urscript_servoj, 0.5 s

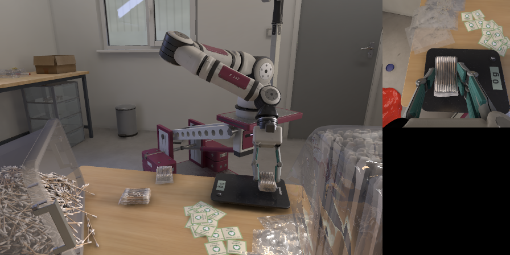R joints 97 74 67 143 -136 68 -75, 678 -285 65, 41 -38 -83, -69 -73 0, 47. Torso joints 256. Camera 1143 -848 429, -80 52 -29, 54 84 -1
servoj([1.6946, 1.2934, 1.1746, 2.5037, -2.3775, 1.1801, -1.3173])
rq_move(155)
set_torso([0.256])

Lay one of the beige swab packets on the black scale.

servoj([1.6140, 1.3570, 1.1360, 2.5099, -2.4172, 1.2852, -1.2282])
rq_move(176)
set_torso([0.257])
